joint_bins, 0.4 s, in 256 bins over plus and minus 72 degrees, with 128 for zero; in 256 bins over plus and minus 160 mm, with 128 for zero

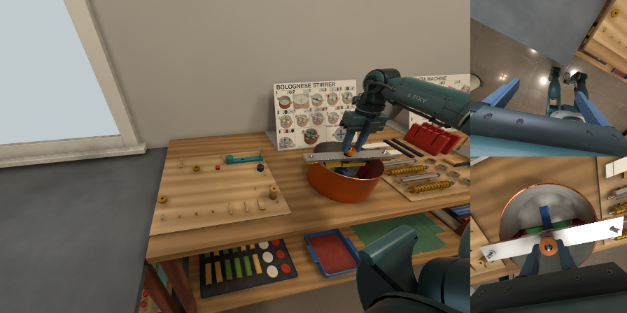R joints 121 80 -119 74 -85 94 12, 408 -588 149, -1 1 -100, -32 -95 0, 32. L joints 130 64 -89 125 -53 109 -113, 291 248 310, 0 0 -100, 0 -100 0, 110. Torso joints 334. Base. Head -24 36. Camera 109 -35 478, 74 -33 -59, -41 -91 0

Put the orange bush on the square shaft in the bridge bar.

125 128 127 128 128 125 128 52 128 128 128 128 128 128 128 255 128 128 128 128 128 128
